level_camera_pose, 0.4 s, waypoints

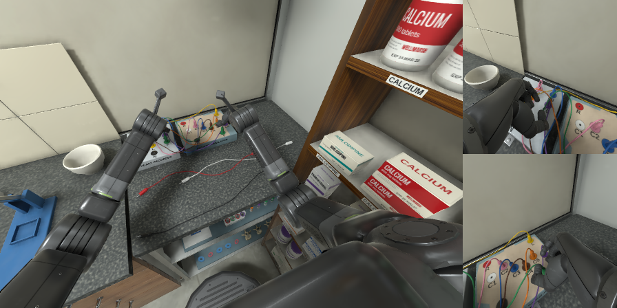R -47 463 609, -62 72 31, 42 -2 91, 10, tips 18 29 106, 17 65 107, 7 43 74, -10 40 66, -22 40 59. L -277 452 540, 20 79 57, 94 0 -33, 10, tips 18 -29 106, 18 -65 108, 6 -44 74, -10 -40 66, -21 -39 60. Base. Camera 572, 0 74 67, 100 0 0
R488616402438572531542498591010t500500500i500500500m500500500r500500500l500500500 L431613385520579557594500467010t500500500i500500500m500500500r500500500l500500500 B500500500

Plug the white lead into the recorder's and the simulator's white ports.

R488606402438572530542499591011t500499500 L430608380535588532577492437010l501500499
